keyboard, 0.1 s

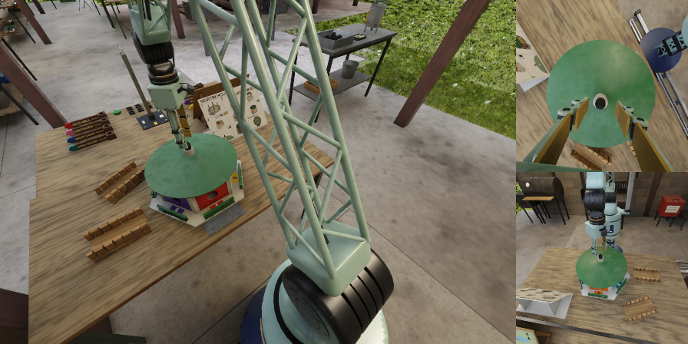R -306 523 661, 0 100 0, -1 0 -100, 66. Base. Camera 848, 0 74 67, 100 0 0

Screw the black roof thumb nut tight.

> d6 r14 s8 z5
